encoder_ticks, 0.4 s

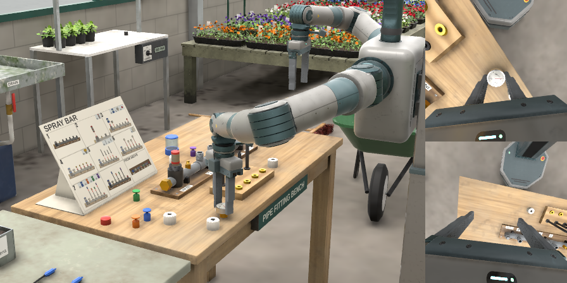R joints 106 59 -87 130 -73 97 -107, 440 -280 269, 0 0 -100, 0 100 0, 128. L joints 85 78 -104 126 77 -75 110, 424 424 33, 0 0 -100, -87 50 0, 48. Torso joints 690. Base. Camera -354 2110 842, 41 -86 -31, -90 -44 0
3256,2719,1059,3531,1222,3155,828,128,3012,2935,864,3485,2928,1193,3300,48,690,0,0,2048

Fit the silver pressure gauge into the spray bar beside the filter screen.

3256,2719,1059,3530,1221,3155,827,128,3062,2874,919,3499,2999,1114,3453,38,690,0,0,2048
